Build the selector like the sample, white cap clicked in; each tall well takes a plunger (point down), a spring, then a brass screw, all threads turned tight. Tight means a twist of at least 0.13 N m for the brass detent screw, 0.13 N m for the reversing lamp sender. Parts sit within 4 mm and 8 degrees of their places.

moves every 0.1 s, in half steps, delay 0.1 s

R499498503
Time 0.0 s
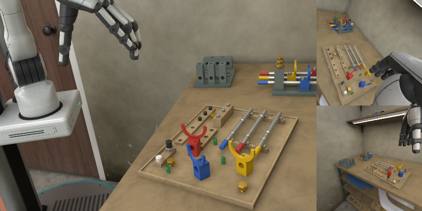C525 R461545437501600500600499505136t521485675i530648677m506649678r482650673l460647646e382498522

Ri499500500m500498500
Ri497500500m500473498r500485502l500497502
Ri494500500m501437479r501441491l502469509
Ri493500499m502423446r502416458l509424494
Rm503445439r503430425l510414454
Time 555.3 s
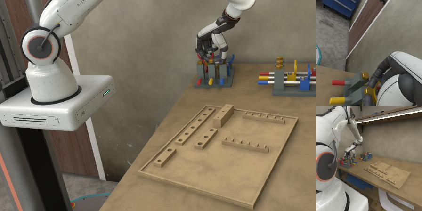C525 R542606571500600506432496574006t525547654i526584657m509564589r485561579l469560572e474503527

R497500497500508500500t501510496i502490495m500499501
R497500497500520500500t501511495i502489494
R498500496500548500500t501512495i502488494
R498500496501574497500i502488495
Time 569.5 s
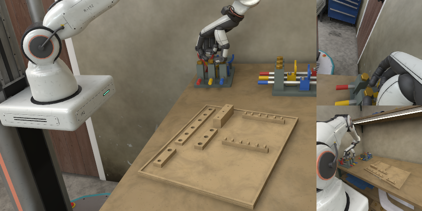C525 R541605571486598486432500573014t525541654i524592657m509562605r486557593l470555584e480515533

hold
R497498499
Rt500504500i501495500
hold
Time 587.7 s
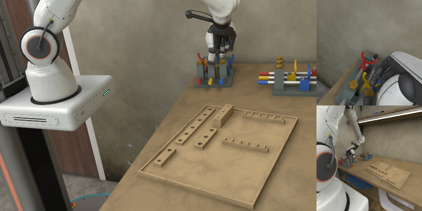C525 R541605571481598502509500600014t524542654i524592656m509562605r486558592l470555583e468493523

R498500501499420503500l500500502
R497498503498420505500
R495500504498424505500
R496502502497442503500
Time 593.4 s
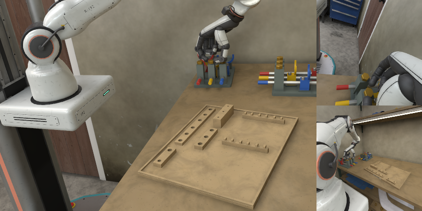C525 R541605571485598486432501573014t525541654i525592657m509562605r486557593l470556584e480515533

Rt500504501i500495500
R497498499500502500500t500504500
Rt500504500i501495500
R497498499500502500500t500498500i501495500
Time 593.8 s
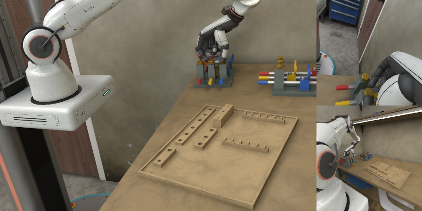C525 R541605571485598485433501574009t525545655i525587657m509562605r486557593l470556584e480516533

R497498499500508500500i501495500
R499498498502540499500i500495500
R500498496501572497500t500501499i500499499
R498496492501588497500t501511496i501492495m500500498r500500498l501500498
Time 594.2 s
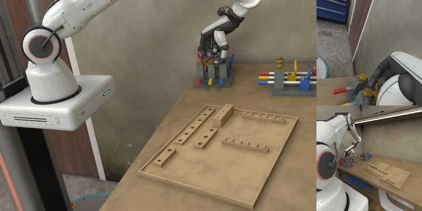C525 R541606571481598490456501590009t524542655i526584657m509562605r486557593l470556584e477508529

R499496494503592497500t502520492i503483490m500499495r500500496l501500496
R497496495503592497500t503526488i504477486r500500496
R495496494502592495500t503524489i505477486m500500495r500500496l501501496
R493496494502590495500t503525489i505476486m500500495r500500496l501501496
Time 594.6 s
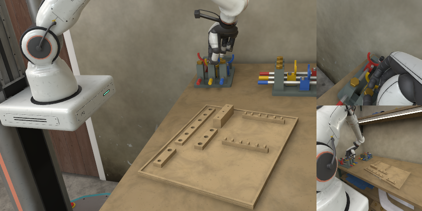C525 R542606570479598504524501597005t525546654i527583657m509561600r486557589l470556580e465490521

R489496496500590496500r499501496
R490496498500590496500t502524488m500500496r499501496l500501497
R490498498500590496500m500500496r499501496l500501497
R488498499498588496500
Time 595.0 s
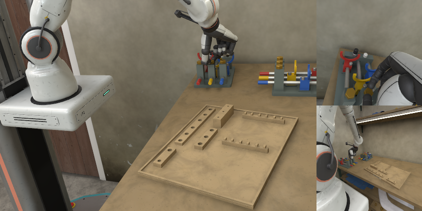C525 R542605570488598518581500559004t526547655i525583657m509562594r486558583l470558576e449477521

R488498499497582497500m500501496r500501497l500501497
R489498501497552499500
R492498502497518499500
Ri505475484m500502498r500502499l500501499
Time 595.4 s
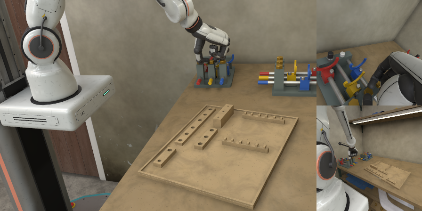C525 R542605570496598521597500522004t526547654i525584658m509562590r486558581l469559573e441473523

hold
Rt501519490i505478486m500501499
Rt500508496i501490495m500499501r500499500
Rt501500500i499500500l500499500
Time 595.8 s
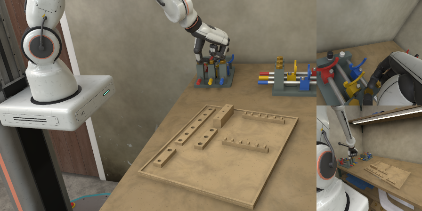C525 R542605570496598520597500523005t525547654i525584658m509564589r486560580l469560572e441473523

R494498501500496500500t501499500i500501500
R494498501500492500500t501497500i500502500
R496498502500484500500t500497500i500502499
R498496501500474500500t500495500i500504499m500499501r500500501l501500501
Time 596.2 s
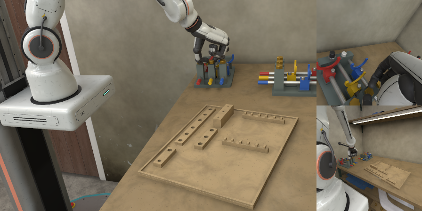C525 R541605570494598520596500529009t526545654i525587658m509563590r486559580l468559572e441473523

R500496500500454500500t499496500i499507498m500499507r500500505l501499502
R502496499500434500500t499498500i499505499m500498510r500499505l501498508
R503498501501422502500i500502499m500499510r500499510l501498505
R501498502503420503500i500499500m500500508l500499503
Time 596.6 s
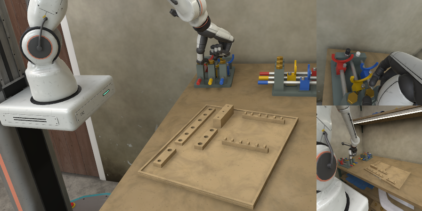C525 R541605571487598514573500568014t525542654i524593656m509561600r486557587l469557579e450477521

R500498500503420503500m500501505r499500506l501498504
R500498500501420502500r499500503
R500498500501420502500r500500502
R499498503502420504500m500500501l500500502
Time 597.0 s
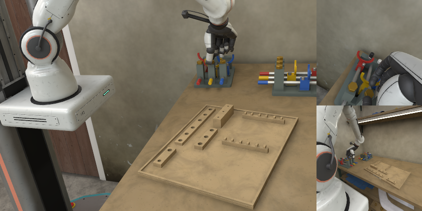C525 R541605571482598502512500599014t525542654i524592656m509562604r486557593l470555583e464489521

R498498501500420504500l500501502
R496500502500420504500
R496498502500422504500
R497498503497422503500
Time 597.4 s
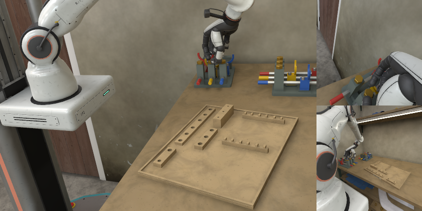C525 R541605571483598493460500592014t525542654i524592656m509561605r486557593l470555584e475504527

R496500502497438503500
R496502502497460503500
R497502499497480503500
hold
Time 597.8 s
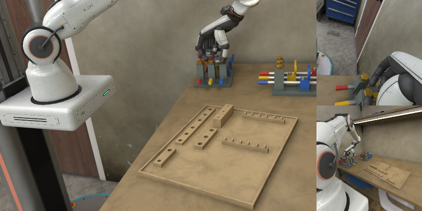C525 R541605571486598486432500573014t525542654i524592656m509561605r486557593l470555584e480515533

hold
hold
Rt500504500i501496500
Ri501495500
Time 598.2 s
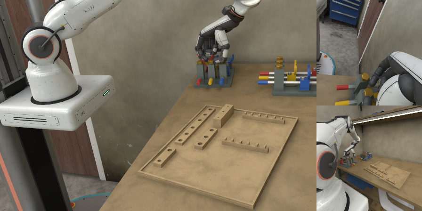C525 R541605571485598486432500573012t525543654i525591656m509561605r486557593l470555584e480516533

Ri501495500
R497498499500502500500t499502500i500495500
Rt499497500i500495500
R497498499499508498500t500497500i500495500
